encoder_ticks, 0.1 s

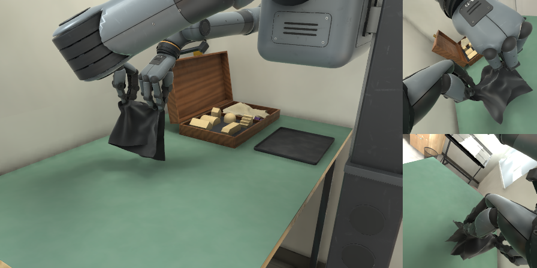R joints 53 49 -71 121 71 -50 -9, 427 38 974, -1 0 -100, 4 100 0, 0, tips 17 37 123, 23 47 124, 6 47 124, -14 43 57. L joints 45 42 -47 98 86 -68 -42, 541 41 973, -1 -1 -100, 3 100 -1, 0, tips 17 -42 122, 24 -57 124, 6 -54 123, -14 -43 57. Torso joints 759. Base. Camera -128 745 1224, 48 -81 -34, -85 -52 4
2651,2606,1246,3429,2854,1476,1944,0,17,37,123,23,47,124,6,47,124,-14,43,57,2556,2525,1508,3165,3023,1274,1571,0,17,-42,122,24,-57,124,6,-54,123,-14,-43,57,759,0,0,2048

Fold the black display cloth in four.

2633,2655,1255,3459,2874,1483,1917,0,20,65,111,23,34,118,6,34,117,-13,42,57,2566,2497,1491,3162,2998,1284,1599,0,20,-65,111,23,-43,118,6,-43,117,-13,-43,57,759,0,0,2048
